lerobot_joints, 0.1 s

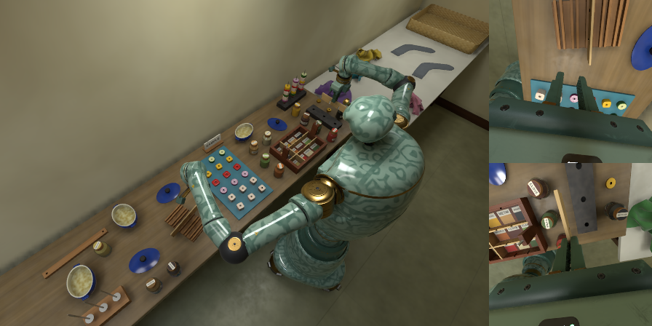R joints 91 77 -68 119 144 -131 -90, 388 -373 1073, 0 0 -100, 0 -100 0, 4. L joints 79 82 -67 101 128 -117 -36, 414 485 1009, -2 0 -100, 100 -6 -2, 24. Torso joints 328. Base. Camera -43 697 1958, 41 -41 -82, -68 -73 2
{"right_j1.pos": 90.8, "right_j2.pos": 77.2, "right_j3.pos": -68.1, "right_j4.pos": 119.2, "right_j5.pos": 144.1, "right_j6.pos": -131.2, "right_j7.pos": -89.8, "right_grip.pos": 3, "left_j1.pos": 78.6, "left_j2.pos": 82.2, "left_j3.pos": -67.3, "left_j4.pos": 100.8, "left_j5.pos": 128.2, "left_j6.pos": -117.2, "left_j7.pos": -35.9, "left_grip.pos": 22, "t1.pos": 328.1, "forward.pos": 0.0, "left.pos": 0.0, "turn_left.pos": 0.0}

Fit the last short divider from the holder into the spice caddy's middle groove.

{"right_j1.pos": 90.8, "right_j2.pos": 77.2, "right_j3.pos": -68.1, "right_j4.pos": 119.2, "right_j5.pos": 144.1, "right_j6.pos": -131.3, "right_j7.pos": -89.8, "right_grip.pos": 0, "left_j1.pos": 77.9, "left_j2.pos": 81.8, "left_j3.pos": -66.5, "left_j4.pos": 90.6, "left_j5.pos": 126.3, "left_j6.pos": -116.6, "left_j7.pos": -38.2, "left_grip.pos": 22, "t1.pos": 328.1, "forward.pos": 0.0, "left.pos": 0.0, "turn_left.pos": 0.0}
